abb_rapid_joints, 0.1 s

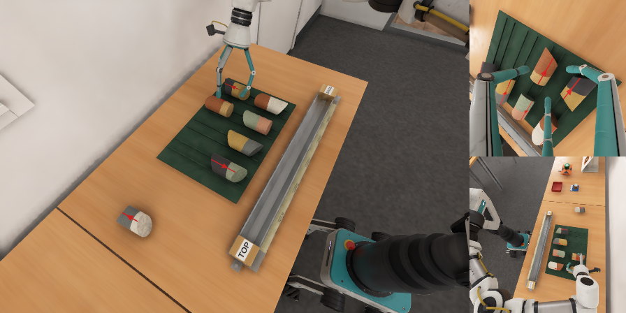R joints 102 46 -106 56 -55 74 -79, 724 -259 65, 6 43 -90, -13 -89 -43, 90, tips 0 -52 199, 45 26 200, -44 26 200. Torso joints 232. Base. Camera 473 249 584, 21 -46 -86, -92 -39 -1
MoveAbsJ [102.3,46.2,-105.5,55.8,-55.4,74.3,-79.0], vmax, fine, tool0;
g_MoveTo 90.4;
Set_thumb [0.0,-51.7,199.5];
Set_index [44.6,26.2,199.6];
Set_middle [-44.5,25.9,199.6];
Set_torso [231.5];
Set_base [0.0,0.0,0.0];

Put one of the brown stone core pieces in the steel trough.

MoveAbsJ [99.3,44.6,-105.9,55.7,-55.6,70.8,-79.4], vmax, fine, tool0;
g_MoveTo 90.9;
Set_thumb [0.0,-51.8,199.5];
Set_index [44.8,26.4,199.6];
Set_middle [-44.2,26.0,199.4];
